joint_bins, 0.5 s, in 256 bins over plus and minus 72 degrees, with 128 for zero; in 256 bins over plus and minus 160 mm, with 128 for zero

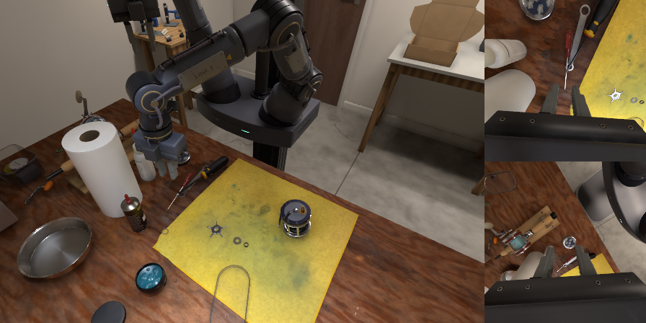R joints -36 15 -7 77 -16 97 -31, 407 -116 322, 0 0 -100, -86 50 0, 36. L joints -15 48 4 66 -23 74 40, 577 91 107, 0 -1 -100, -25 97 -1, 22. Torso joints 530. Base. Camera 863 514 594, -60 -41 -69, -56 83 0

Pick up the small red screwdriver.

128 128 128 128 128 128 128 83 131 136 127 126 127 121 126 32 128 128 128 128
